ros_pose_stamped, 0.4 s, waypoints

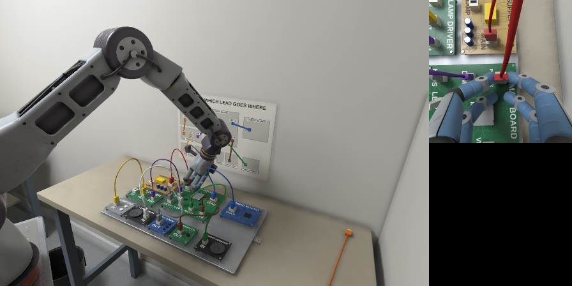R 874 116 48, -15 38 -91, 91 41 2, 13, tips 19 -13 145, 18 16 146, -18 12 146, -18 -13 146. Base. Camera 435 -581 531, 57 74 -35, 80 -60 3
pose: {position: {x: 0.8739, y: 0.1158, z: 0.0484}, orientation: {x: -0.530, y: -0.821, z: -0.123, w: 0.172}}
gripper: {position: 0.0126}
thumb: {thumb_x: 0.0188, thumb_y: -0.0128, thumb_z: 0.1452}
index: {index_x: 0.0184, index_y: 0.0158, index_z: 0.1459}
middle: {middle_x: -0.0184, middle_y: 0.0123, middle_z: 0.1462}
ring: {ring_x: -0.0184, ring_y: -0.0127, ring_z: 0.1462}
base: {forward: 0.0000, left: 0.0000, turn_left: 0.000}

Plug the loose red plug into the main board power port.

pose: {position: {x: 0.8746, y: 0.1148, z: 0.0394}, orientation: {x: -0.536, y: -0.833, z: -0.082, w: 0.111}}
gripper: {position: 0.0000}
thumb: {thumb_x: 0.0184, thumb_y: 0.0196, thumb_z: 0.1249}
index: {index_x: 0.0184, index_y: -0.0316, index_z: 0.1121}
middle: {middle_x: -0.0184, middle_y: 0.0126, middle_z: 0.1463}
ring: {ring_x: -0.0184, ring_y: -0.0130, ring_z: 0.1463}
